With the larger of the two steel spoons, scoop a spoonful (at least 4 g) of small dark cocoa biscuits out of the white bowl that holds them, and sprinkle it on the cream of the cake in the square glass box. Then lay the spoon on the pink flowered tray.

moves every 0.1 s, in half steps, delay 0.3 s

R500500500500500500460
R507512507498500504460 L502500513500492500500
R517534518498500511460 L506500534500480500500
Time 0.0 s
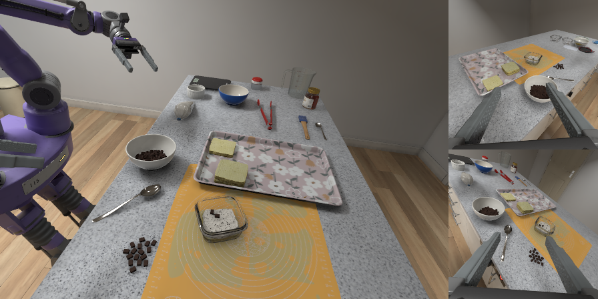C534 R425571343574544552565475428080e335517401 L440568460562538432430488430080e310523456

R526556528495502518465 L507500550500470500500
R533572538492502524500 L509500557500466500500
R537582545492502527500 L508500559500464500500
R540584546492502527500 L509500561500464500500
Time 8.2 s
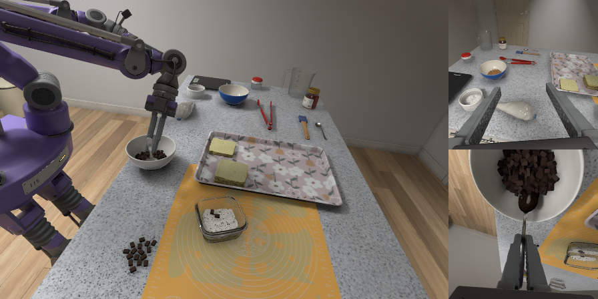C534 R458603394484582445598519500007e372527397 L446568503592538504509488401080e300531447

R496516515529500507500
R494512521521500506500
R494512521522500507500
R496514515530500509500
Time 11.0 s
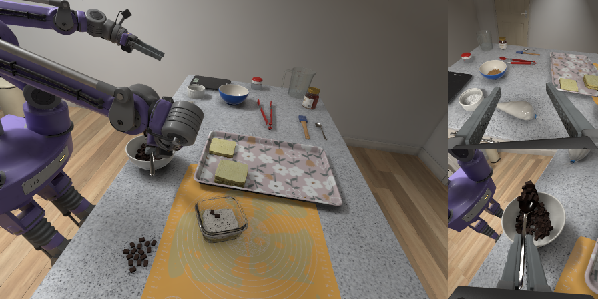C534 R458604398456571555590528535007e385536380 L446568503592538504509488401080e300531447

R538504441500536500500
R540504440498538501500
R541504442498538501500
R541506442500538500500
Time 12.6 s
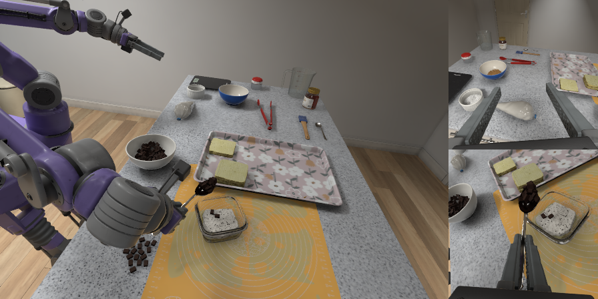C534 R487608349522571567577530443007e386543360 L446568503592538504509488401080e300531447

R513516472496502505500
R506508487
hold
hold
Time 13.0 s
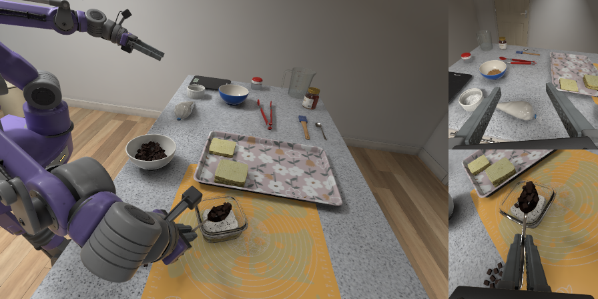C534 R494612337527574561568531433007e390551355 L446568503592538504509488401080e300532447

hold
hold
R500494500488500511500
R500488500478500522500
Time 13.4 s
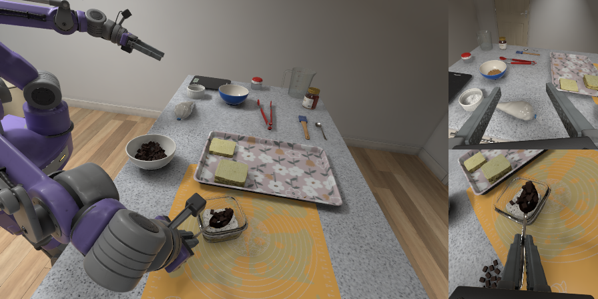C534 R494613335526575561567531433007e391552353 L446568503592538504509488401080e300532447

R498484501473500525500
R499482503471500524500
R501482502468500521500
R503482505467500519500
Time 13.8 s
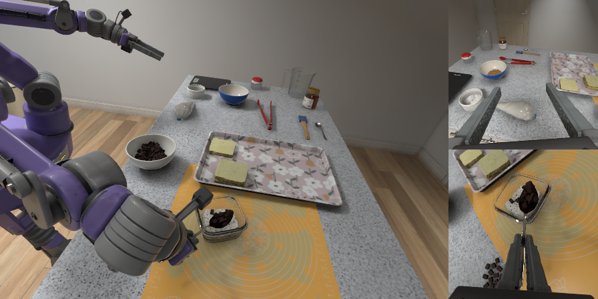C534 R494612335522580556566530431007e393554355 L446568503592538504509488401080e300532447

R503482508467500515500
R503484508463498510500
R503486508461496507500
R502488511463496505500
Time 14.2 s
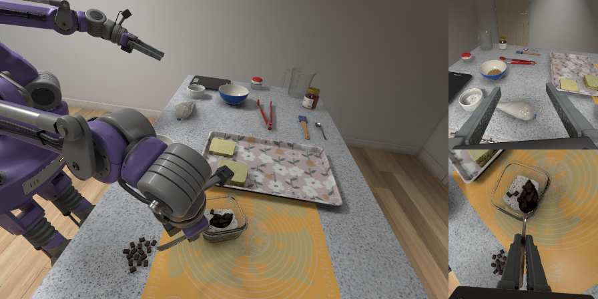C534 R495608336505594535560525424007e398559358 L446568503592538504509488401080e300532447

R501490512462496501500
R501492512463496498500
R498490516463496498500
R498488516463496498500
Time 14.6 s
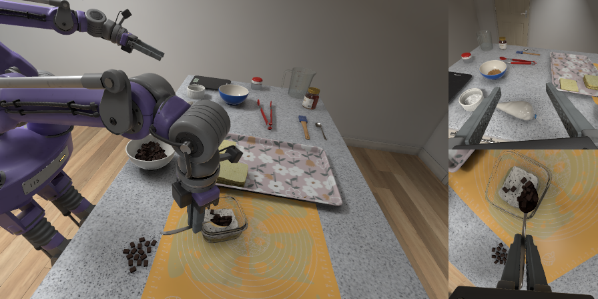C534 R495605337498599511560510421007e400557366 L446568503592538504509488401080e300532447

R501486516462496504500
R502482518462498508500
R503482519463500510500
R502484521463500510500
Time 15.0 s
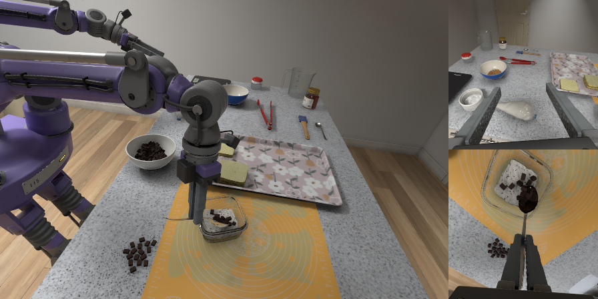C534 R495603341499598480563486423007e395547375 L446568503592538504509488401080e300532447

R503484522462500508500
R503486522462500508500
R503488522463500510500
R504490524463500510500
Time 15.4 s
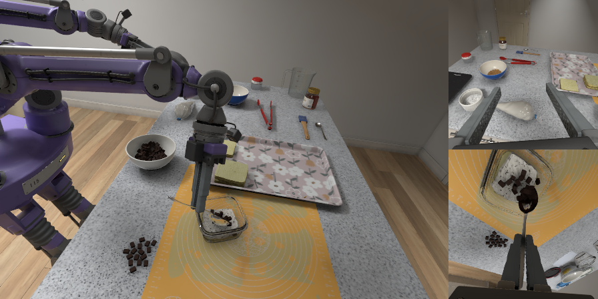C534 R496600344493590458565472429007e397549382 L446568503592538504509488401080e300532447

R504490524465500509500
R502492521468500507500
R501494512481502503500
R501498504492500503500
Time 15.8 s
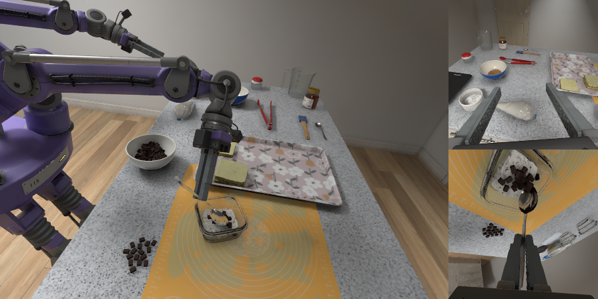C534 R496597349486572432568457440007e401553389 L446568503592538504509488401080e300532447

hold
R500500500500500500500
hold
hold
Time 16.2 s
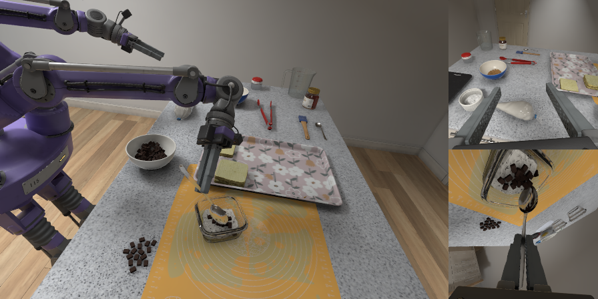C534 R497595352484560422569451447007e403557393 L446568503592538504509488401080e300532447

hold
hold
hold
hold
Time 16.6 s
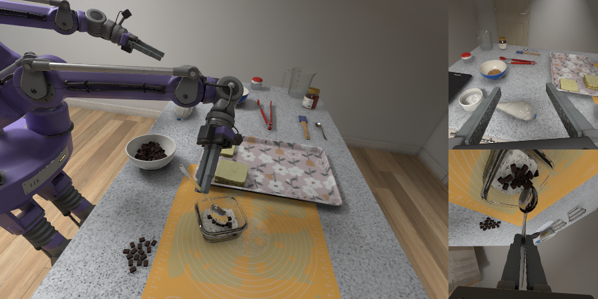C534 R497595352484560422569451447007e403557393 L446568503592538504509488401080e300531447

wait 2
R500486493514500496500
R501474487528502491500
R502470489534502490500
R504476502534500490500
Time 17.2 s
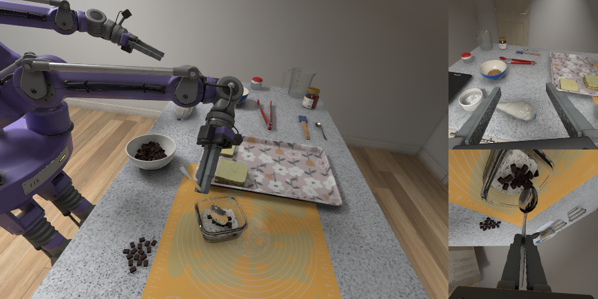C534 R497595352484561422569451447007e403557393 L446568503592538504509488401080e300531447

R510490529532500486500
R516504557531500485500
R523514578529498483500
R526520590531498482500
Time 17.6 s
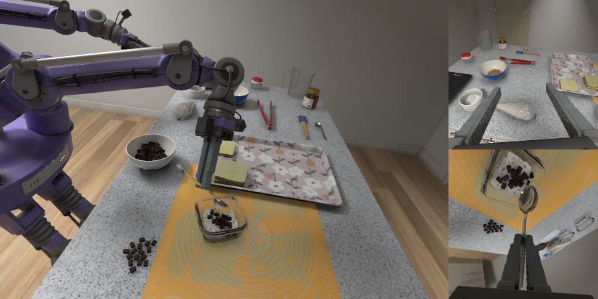C534 R497590351488577438565459436007e403556389 L446568503592538504509488401080e300531447

R528524597533498481500
R528522597533500481500
R530524595533500481500
R533526596533498481500
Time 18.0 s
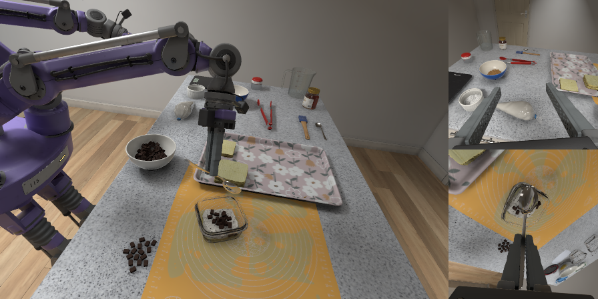C534 R502592366499590456561466429007e402554390 L446568503592538504509488401080e300531447

R535528597533498481500
R541532598533500481500
R545536597534500482500
R548540598533498481500
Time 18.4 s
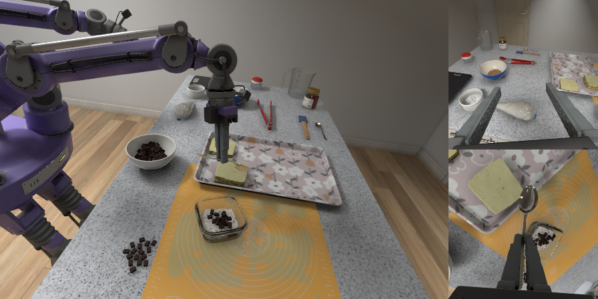C534 R508597384511596475557474423007e399550392 L446568503592538504509488401080e300532447

R550540597533498481500
R548538598533498481500
R549540595531498482500
R547542589529500483500
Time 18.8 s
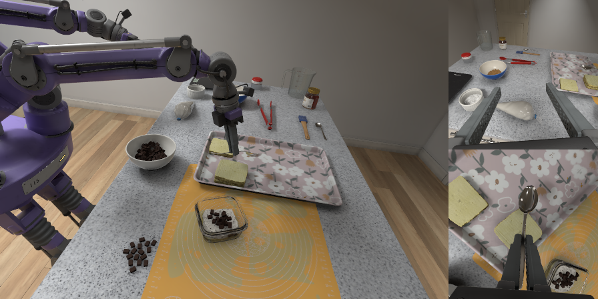C534 R519605407527596501555486418007e399551395 L446568503592538504509488401080e300532447

R540546564523500487500
R531548539513500491500
R521544517
R512534507
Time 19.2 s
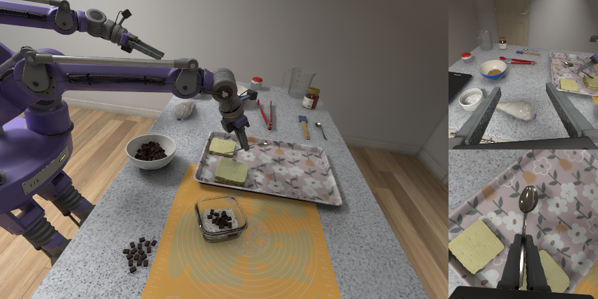C534 R530614427540589522554497416007e402555398 L446568503592538504509488401080e300532447

R506522501
R502514499
R500508500
hold
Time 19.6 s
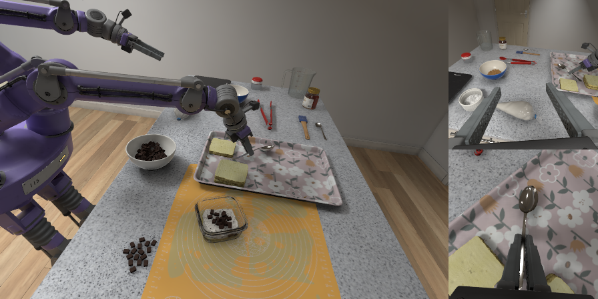C534 R534622433543586528554500416007e405561399 L446568503592538504509488401080e300532447

R500500500
hold
R499500498500500500525
hold
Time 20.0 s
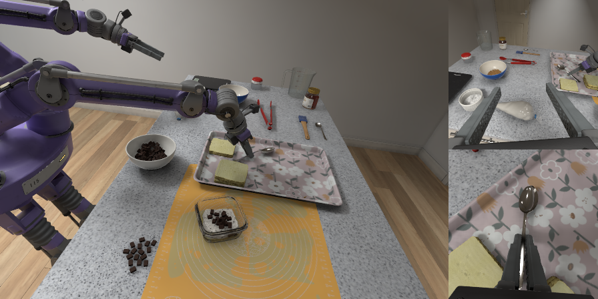C534 R535625433543586527554500416007e406562399 L446568503592538504509488401080e300531447

hold
hold
R500496500
R499476498
R493454497
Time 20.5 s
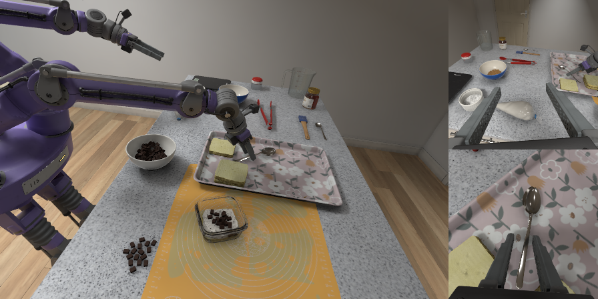C534 R535625432543586527554500416032e405562399 L446568503592538504509488401080e300531447

R478436496
R463426491
R450422490
R445426489
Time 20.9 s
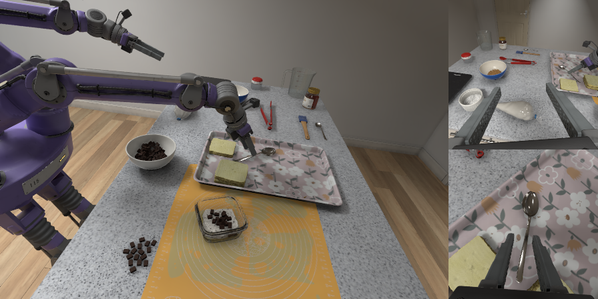C534 R534618432543586527554500416032e405560399 L446568503592538504509488401080e300531447

R453442490
R468460492
R486480497
hold
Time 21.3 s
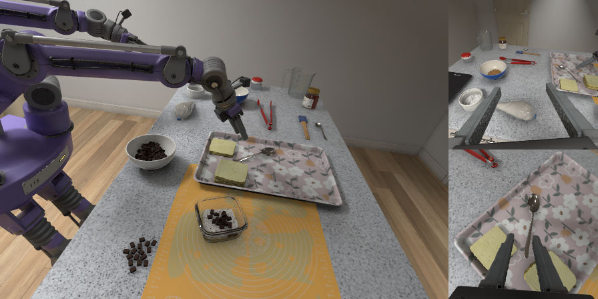C534 R523602430543586527554500416032e395546397 L446568503592538504509488401080e300531447

hold
hold
hold
hold
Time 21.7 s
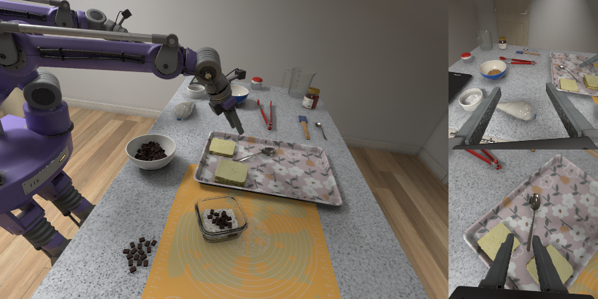C534 R520599430543586527554500416032e391541396 L446568503592538504509488401080e300532447

R500500500
hold
hold
hold
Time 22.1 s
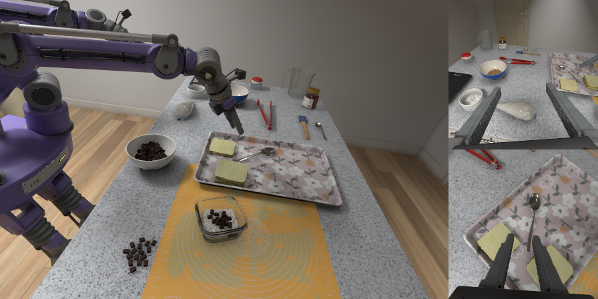C534 R520599430543586527554500416032e391541396 L446568503592538504509488401080e300532447

hold
hold
hold
hold
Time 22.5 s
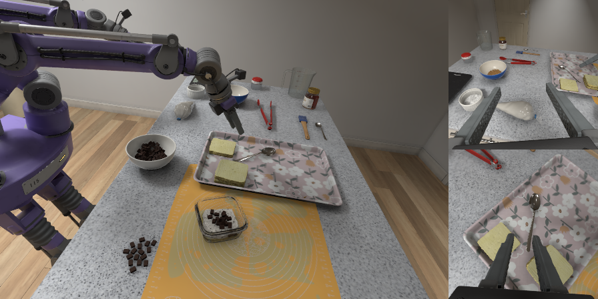C534 R520599430543586527554500416032e391541396 L446568503592538504509488401080e300532447

done
